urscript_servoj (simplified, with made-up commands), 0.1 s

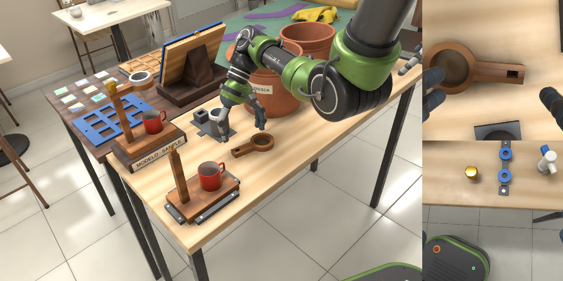R joints 14 -14 117 50 -109 50, 424 -175 172, 43 25 -87, 50 -87 0, 126, tips 0 -75 146, 12 74 147, -12 74 147. L joints 5 8 81 -40 -100 -94, 457 324 68, -20 -3 -98, -15 99 0, 92, tips 0 55 145, 12 -54 147, -12 -53 147. Torso joints 755. Camera -232 554 628, 77 -15 -63, -29 -95 -12
right: servoj([0.2504, -0.2386, 2.0435, 0.8795, -1.8986, 0.8640])
right: rq_move(0)
right: set_thumb([0.000, -0.075, 0.146])
right: set_index([0.012, 0.074, 0.147])
right: set_middle([-0.012, 0.074, 0.147])
left: servoj([0.0911, 0.1408, 1.4151, -0.6987, -1.7503, -1.6409])
left: rq_move(70)
left: set_thumb([0.000, 0.055, 0.145])
left: set_index([0.012, -0.054, 0.147])
left: set_middle([-0.012, -0.053, 0.147])
set_torso([0.755])

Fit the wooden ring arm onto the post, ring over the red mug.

right: servoj([0.2507, -0.2394, 2.0447, 0.8796, -1.8988, 0.8638])
left: servoj([0.0910, 0.0788, 1.4905, -0.6937, -1.7001, -1.5981])
left: rq_move(74)
left: set_index([0.012, -0.053, 0.147])
left: set_middle([-0.012, -0.052, 0.147])
